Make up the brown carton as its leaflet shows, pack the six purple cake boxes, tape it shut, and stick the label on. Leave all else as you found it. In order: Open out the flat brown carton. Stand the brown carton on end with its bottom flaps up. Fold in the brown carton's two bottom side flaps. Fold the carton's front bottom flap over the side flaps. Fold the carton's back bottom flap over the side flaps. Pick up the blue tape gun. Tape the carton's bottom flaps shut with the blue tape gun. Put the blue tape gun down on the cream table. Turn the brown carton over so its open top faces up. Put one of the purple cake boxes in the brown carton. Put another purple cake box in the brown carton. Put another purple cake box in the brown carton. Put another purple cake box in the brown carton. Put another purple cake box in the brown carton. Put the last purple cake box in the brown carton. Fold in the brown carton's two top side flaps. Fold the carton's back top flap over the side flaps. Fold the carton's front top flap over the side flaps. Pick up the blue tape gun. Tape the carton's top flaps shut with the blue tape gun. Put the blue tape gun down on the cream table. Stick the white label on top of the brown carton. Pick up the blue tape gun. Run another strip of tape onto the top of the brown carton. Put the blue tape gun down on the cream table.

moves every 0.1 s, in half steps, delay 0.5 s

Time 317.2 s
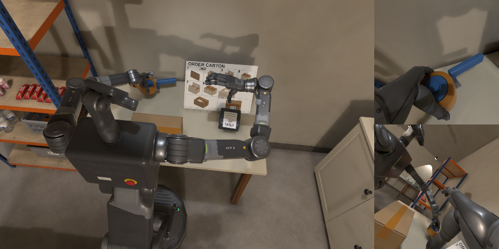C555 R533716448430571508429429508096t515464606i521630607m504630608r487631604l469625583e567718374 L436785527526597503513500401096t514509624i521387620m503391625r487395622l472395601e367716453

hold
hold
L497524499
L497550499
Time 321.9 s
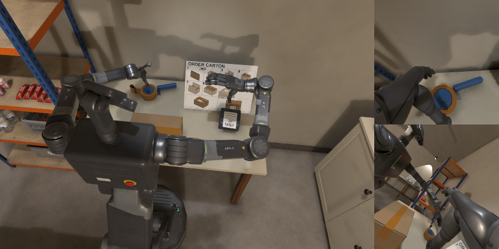C555 R533716449430571508430429508096t515464606i521630607m504630608r487631604l469625583e566718375 L436767527540591513542494409096t515516621i521392623m504393624r487391621l472393601e362710453

L480504476510428454500t499490500i500512500m500512500r500512500l500503502
L481504478512428455500t500489500i500513500m500512500r500512500l501509503
L481504478514430454500t500489500i500512500m500512500r500512500l500510503e513530494
L483504477516430453500t500490500i500512500m500512500r500512500l500509502e516508502
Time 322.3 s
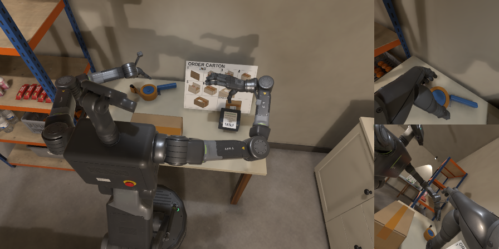C555 R533716449430571508430429508096t515464606i521630607m504630608r487631604l469625583e566718375 L433759525553577536574479436086t515506625i521404625m504405625r487405621l472403606e359711452

L482504480519430454500t500490500i500505500m500505500r500505500l500511500e519490507
L485502481522432453500t500490500i500504500m500504500r500504500l500512500e525476513
L485502481525432454500t500498500i500501500m500501500l500511500e531470515
L485504481525432454500t500492498i500507499m500505499e535468515
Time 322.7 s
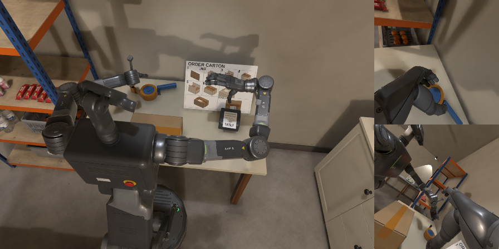C555 R533716449430571508430429508096t515464606i521630607m504630608r487631604l469625583e566719375 L429759522548556567586455477057t515493625i521421625m504421625r487420622l473409608e358720450

L487504482527434453500t500498500i500501500m500501500l500501500e539468513
L486502484530434454500t500498500i500501500l500501500e541466512
L484500485531436453500t501487498i500505499m500503500e542474510
L484500485536436453500t500499500i500499500m500499500e534500502
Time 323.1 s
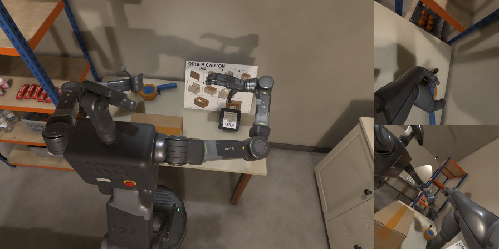C555 R533716449430571508430429508096t515464606i521630607m504630608r487631604l469625583e566718375 L425759519522532592570429508036t515481625i521429625m504429625r487429622l472423609e362719451

L487500486536438453500t500501500e533506500
L488504488532444459500t499505501e531500501
L490498493521464473500e521494502
L496498495
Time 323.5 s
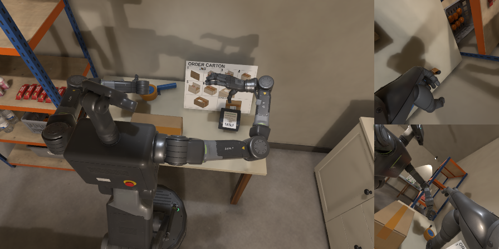C555 R533717449430571508430429508096t515464606i521630607m504630608r487631604l469625583e566718375 L421760515483511598536408517031t515478624i521432625m504431625r487430622l472427609e370712454

hold
L497498497500500500500
L497498499
B500500495
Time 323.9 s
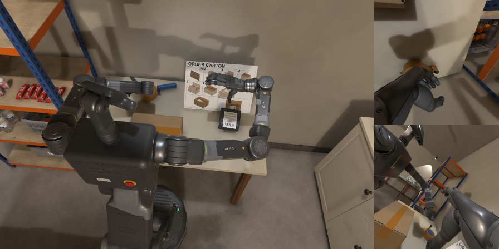C555 R533717449430571508430429508096t515464606i521630607m504630608r487631604l469625583e566719375 L417760513444500583501400500030t515476624i521431625m504430625r487430622l472428610e377711454

B499499487
B498499477
B497498468
B496498459
B495498452
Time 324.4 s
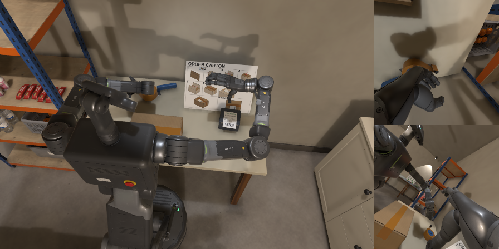C555 R533716449430571508430429508096t515464606i521630607m504630608r487631604l469625583e566718375 L417760513443500582500400500030t515476624i521431625m504430625r487430622l472428610e377711454

B495498444
B495497436
B494497431
B493497426
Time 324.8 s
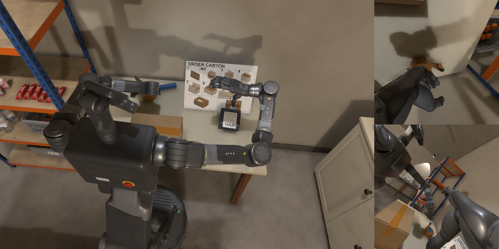C555 R539716441431571512430429512096t515464606i521630607m504630608r487631604l469625583e567718366 L427760513449500586500400500030t515476624i521431625m504430625r487430622l472428610e383711457

B493497423
B493496421
B492496419
B492497417
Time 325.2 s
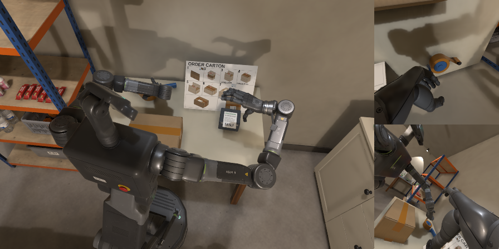C555 R552716417434571525434429525096t515464606i521630607m504630608r487631604l469625583e565718334 L456760508466500594500400500030t515476624i521431625m504430625r487430622l472428610e405711462

B493497418
B493497420
B493497423
B493497427
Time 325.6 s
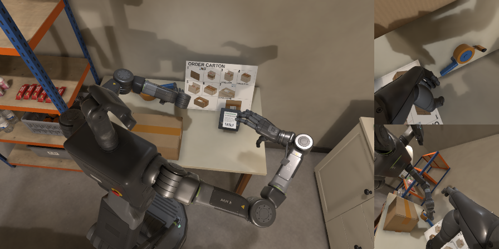C555 R562716385442571540441429540096t515464606i521630607m504630608r487631604l469625583e555718300 L489760496489500599500400500030t515476624i521431625m504430625r487430622l472428610e430711463

B494497435
B495497440
B495497447
B496498454
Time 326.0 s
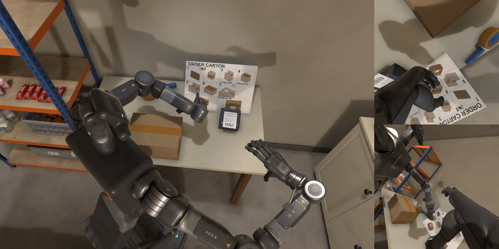C555 R564716350453571553453429553096t515464606i521630607m504630608r487631604l469625583e537718270 L520760475513500599500400500030t515476624i521431625m504430625r487430622l472428610e454711457

B497499463
B498499471
B498499481
B499499490
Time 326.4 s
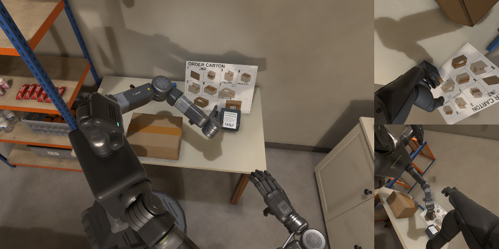C555 R559716322464571561464429561096t515464606i521630607m504630608r487631604l469625583e518718250 L541760453532500595500400500030t515476624i521431625m504430625r487430622l472428610e472711449

hold
hold
hold
hold
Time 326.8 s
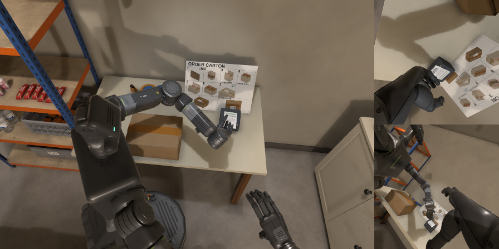C555 R555716308471571564471429564096t515464606i521630607m504630608r487631604l469625583e508718241 L550760440542500591500400500030t515476624i521431625m504430625r487430622l472428610e480711444

hold
hold
L498504500
L498534498
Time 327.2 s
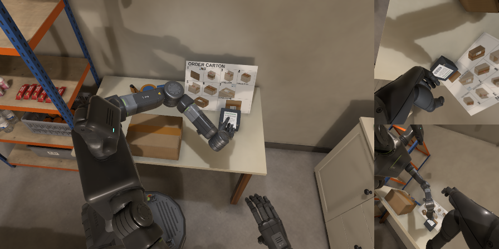C555 R554716306472571565471429565096t515464606i521630607m504630608r487631604l469625583e507718241 L551760439543500590500400500030t515476624i521431625m504430625r487430622l472428610e480711444

L496568496500502500500
L496584496
L496580498
L496578498
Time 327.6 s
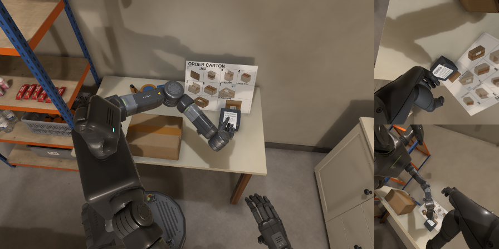C555 R554716306472571565471429565096t515464606i521630607m504630608r487631604l469625583e507718241 L551760439543500590500400500030t515476624i521431625m504430625r487430622l472428610e480711444

L496568498
L498542500
L498514502
hold
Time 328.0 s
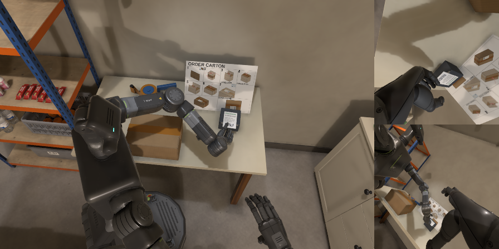C555 R554716306472571565471429565096t515464606i521630607m504630608r487631604l469625583e507718241 L551774438543500590500400500030t515476624i521431625m504430625r487430622l472428610e480718441

hold
E501500
E516500
E544500
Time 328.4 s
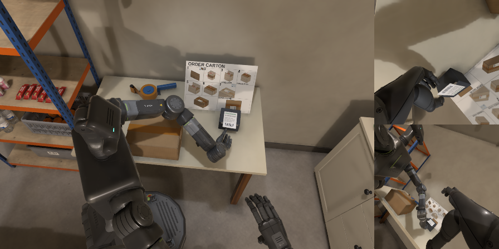C555 R554716306472571565471429565096t515464606i521630607m504630608r487631604l469625583e507718241 L551786437543499590500400500030t515476624i521431625m504430625r487430622l472428610e480726436

E578500
E609500
E630500
E638500
